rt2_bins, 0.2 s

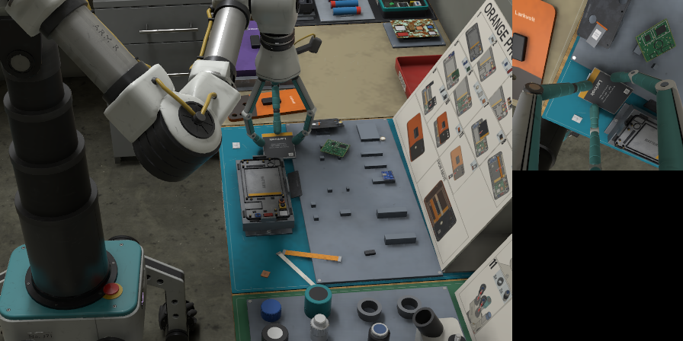R 441 -35 16, 2 3 -100, 2 -100 -3, 42, tips 0 -16 197, 30 12 199, -32 12 200. Base. Camera 343 -1325 958, 3 78 -62, 100 -5 0

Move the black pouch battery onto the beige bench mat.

0 129 128 137 128 128 128 216 128 128 128 128 128 128 128 128 128 128 128 128
